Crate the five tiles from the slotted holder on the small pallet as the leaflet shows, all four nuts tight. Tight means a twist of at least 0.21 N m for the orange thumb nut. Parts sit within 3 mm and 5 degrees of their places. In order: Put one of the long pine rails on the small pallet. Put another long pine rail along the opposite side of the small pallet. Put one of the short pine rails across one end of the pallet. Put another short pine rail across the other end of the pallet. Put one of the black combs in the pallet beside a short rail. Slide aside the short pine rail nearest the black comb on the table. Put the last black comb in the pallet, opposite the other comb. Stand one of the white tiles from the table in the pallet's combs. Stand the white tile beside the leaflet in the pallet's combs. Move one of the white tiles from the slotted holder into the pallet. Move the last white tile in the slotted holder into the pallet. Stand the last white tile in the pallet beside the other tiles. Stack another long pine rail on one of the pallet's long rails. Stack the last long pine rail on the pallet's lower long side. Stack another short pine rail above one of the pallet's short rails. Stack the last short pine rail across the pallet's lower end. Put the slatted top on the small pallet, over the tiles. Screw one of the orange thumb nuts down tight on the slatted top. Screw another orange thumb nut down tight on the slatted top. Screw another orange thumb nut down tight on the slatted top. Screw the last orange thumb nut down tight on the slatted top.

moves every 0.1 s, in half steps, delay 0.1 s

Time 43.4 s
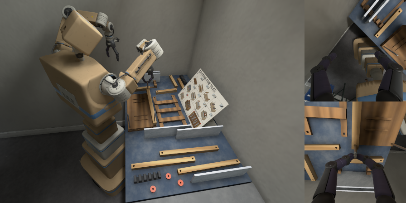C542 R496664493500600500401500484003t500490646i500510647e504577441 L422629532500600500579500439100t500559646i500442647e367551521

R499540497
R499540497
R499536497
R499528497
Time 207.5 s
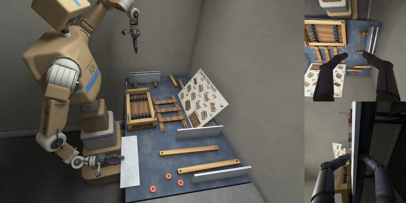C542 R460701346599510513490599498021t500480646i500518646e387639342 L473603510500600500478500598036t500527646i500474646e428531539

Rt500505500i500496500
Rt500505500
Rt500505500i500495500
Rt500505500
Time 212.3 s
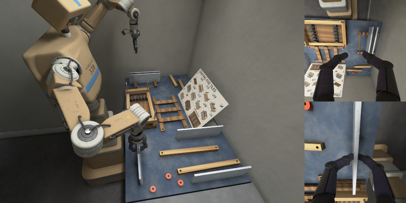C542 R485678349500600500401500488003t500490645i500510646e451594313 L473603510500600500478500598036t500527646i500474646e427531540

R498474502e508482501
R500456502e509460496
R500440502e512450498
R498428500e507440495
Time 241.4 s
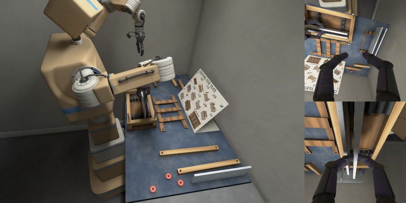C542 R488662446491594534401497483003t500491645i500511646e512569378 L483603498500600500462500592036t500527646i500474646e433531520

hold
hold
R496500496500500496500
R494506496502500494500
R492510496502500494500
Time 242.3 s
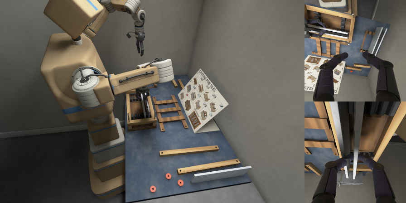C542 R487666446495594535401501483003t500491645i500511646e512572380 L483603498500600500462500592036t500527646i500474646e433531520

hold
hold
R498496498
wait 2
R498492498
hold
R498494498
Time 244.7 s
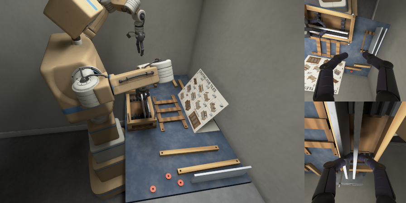C542 R487667446495594535401501483010t500487645i500514646e512572380 L483603498500600500462500592036t500527646i500474646e433531520

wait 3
E510500
E535500
Rt500498501 E569500
E601500
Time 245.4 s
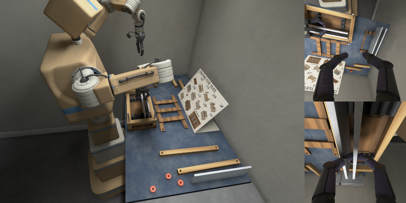C542 R487667446495594535401501483010t500487645i500514646e512572380 L483603498500600500462500592036t500527646i500474646e433531520

E619500
E618500
E597500
E563500
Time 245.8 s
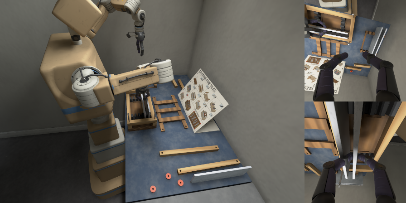C542 R487667446495594535401501483011t500486645i500514646e512572380 L483603498500600500462500592036t500527646i500474646e433531520

hold
hold
hold
hold
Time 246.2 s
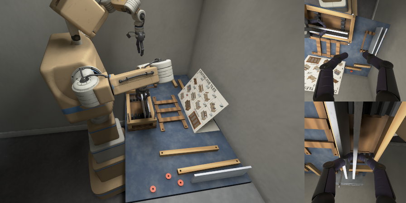C542 R487667446495594535401501483011t500486645i500514646e512572380 L483603498500600500462500592036t500527646i500474646e433531520

hold
hold
R498478499 Lt500495500i500505500
R498456499 Li500510500
R500430497 Lt500495500i500504500
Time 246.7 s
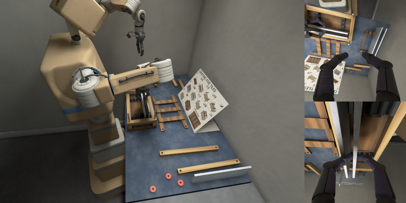C542 R487663446495594535401501483012t500485646i500514646e512570379 L483603498500600500462500592029t500523646i500478646e433531520

R501414493 Lt500495500i500505500
R511408480496500499500i500501500 Lt500496499i500504499
R523410465491500498500 Lt500488496i500517494
R540414447486500499500t500499500e492428452 Lt500495498i500506498
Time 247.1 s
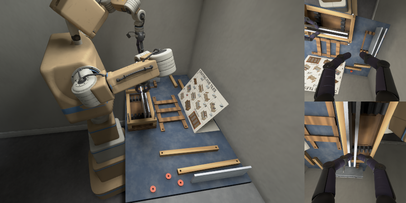C542 R490646442496594533401502483013t500485646i500514646e511557374 L482603498500600500462500592014t500516645i500486645e433531520

R551418434483500499500e490430443 L498500499t500489496i500514494
R556420427481500498500 L498516512502502501500t500505503i500493504e502502501
R559418424481498498500 L501538527503506500500t500506503i500492504e499504507
R558418426480500499500i500501501 L505564548503508500500e501512514
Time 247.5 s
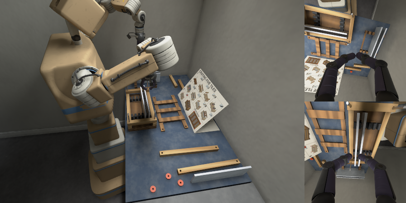C542 R501630428498598522401501483014t500484646i500515646e509543362 L483607501500600501464499593010t500515645i500488645e432531520

R558420426480500499500 L505584563504510501500e508530522
R556422427480500499500 L504592571504512501500e516544528
R559418424480500496500 L505596573504512501500e519558534
R556420427480500496500e457444493 L506594572506512499500e520562532
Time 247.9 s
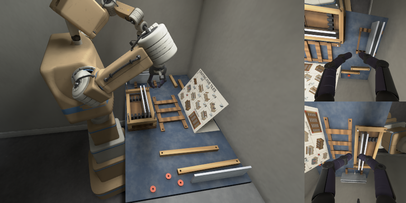C542 R513614413499600509401500483015t500484646i500516647e503533353 L485626515498600503471496596017t500517646i500484647e435539526

R553424432481500498500e452446505 L504594571506512499500
R534448455e467464512 L506594572506512499500e520570526
R511478480 L506594572506512499500e520576524
R502496494496500499500 L508598573507512498500e520590524
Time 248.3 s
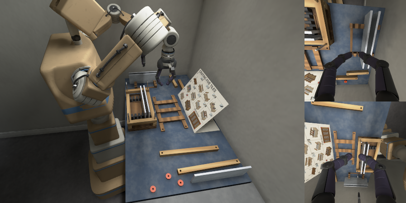C542 R521603404500600502401500483015t500484646i500516647e496526352 L486646530498600506479493598017t500517646i500484647e438553532

R500500497 L506592569507512498500e519584515
L502576558506508499500e514570509
L502554542506506499500e512554502
L501528521504504498500
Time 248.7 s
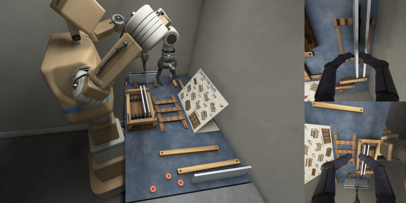C542 R521603404500600500401500483015t500484646i500516647e496525353 L488662542498600510485490598017t500517646i500484647e440567534

hold
hold
hold
hold
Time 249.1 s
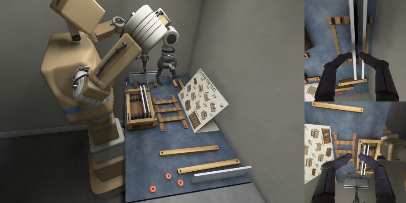C542 R521603404500600500401500483015t500484646i500516647e496525354 L488663543499599511486489598017t500517646i500484647e440568534

hold
hold
R497500497 L498496496
L499494494
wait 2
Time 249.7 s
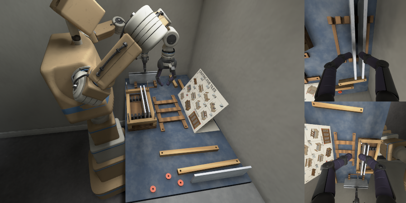C542 R521604404500600500401500483015t500484646i500516647e496526354 L488663543499599511486489598017t500517646i500484647e440568534

hold
L497520497
L498540496
L498548496e512546494
L500542497
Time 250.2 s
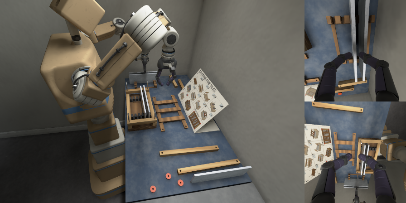C542 R521604404500600500401500483015t500484646i500516647e496526354 L488668543498599511486489598017t500517646i500484647e442573534

L497534500
L497522497
L497508497
L497502497
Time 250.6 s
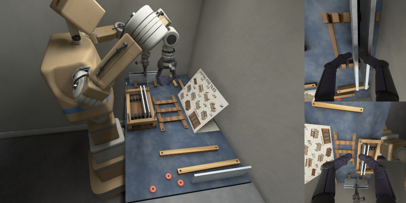C542 R521604404500600500401500483015t500484646i500516647e496526353 L488675543498599510486489598017t500517646i500484647e442577533

hold
hold
Lt500495500i500505500
hold
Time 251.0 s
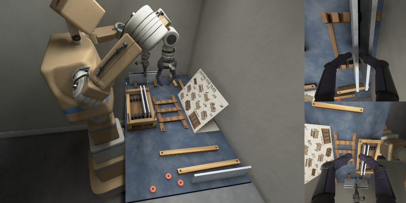C542 R521604404500600500401500483015t500484646i500516647e496526353 L488676543499599511486489598015t500516646i500485647e442578533

Lt500495500i500505500
Lt500501500i500505500
Li500505500
Lt500493497i500508496
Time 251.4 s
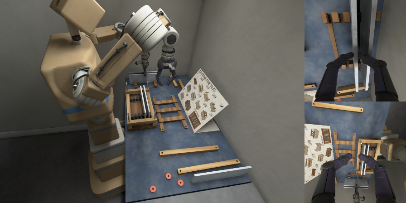C542 R521604404500600500401500483015t500484646i500516647e496526353 L488675543499599511486489598009t500515647i500490647e442577533

Lt500480491i500521488
Lt500472485i500532479
Lt500472484i500535476
Li500536476
Lt500474485
hold
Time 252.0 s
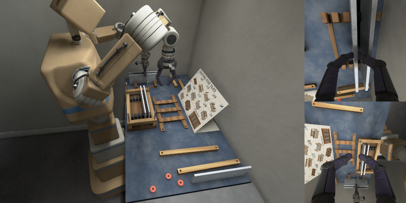C542 R521604404500600500401500483015t500484646i500516647e496526353 L488676543499599510486490598003t500511645i500491646e442578533

hold
L497486497
L498474496
L498456496
L498442496
L498426496
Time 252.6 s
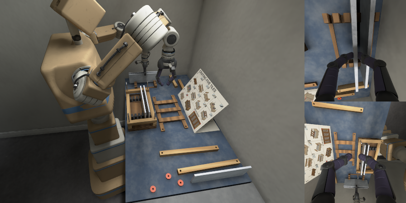C542 R521604404500600500401500483015t500484646i500516647e496525353 L488671543499599510486490598003t500511645i500491646e441574535

L498422496
L497422497
L497424497
L498426496
